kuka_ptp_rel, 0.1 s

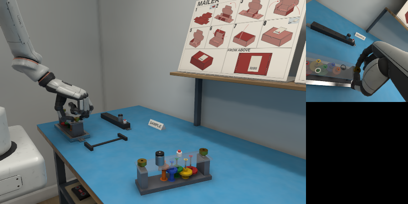R joints -59 12 137 -80 52 120, 393 276 75, 6 -2 -100, 94 -35 7, 6, tips 22 46 154, 27 85 156, 9 62 99, -14 58 89, -31 58 80. Torso joints 528. Base. Camera 93 -605 361, 61 76 -23, 78 -62 -1

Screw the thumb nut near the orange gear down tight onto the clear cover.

GRIP(7.5)
SET_thumb({thumb_x -1.3, thumb_y -5.9, thumb_z 1.4})
SET_index({index_x -0.5, index_y 5.4, index_z 1.5})
